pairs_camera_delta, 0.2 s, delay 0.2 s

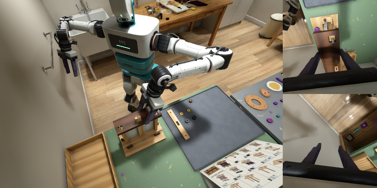R -497 -150 951, -9 80 59, 88 34 -33, 66. L 12 107 675, -23 68 70, 40 72 -56, 75. Base. Camera 906, -8 -58 -81

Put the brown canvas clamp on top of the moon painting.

R: position x=+0 y=+0 z=+0 | L: position x=+3 y=+20 z=+28 rotation rx=-0.1 ry=-0.3 rz=-0.4 grip=-9 | base forward=+0 left=+0 turn_left=+0.0
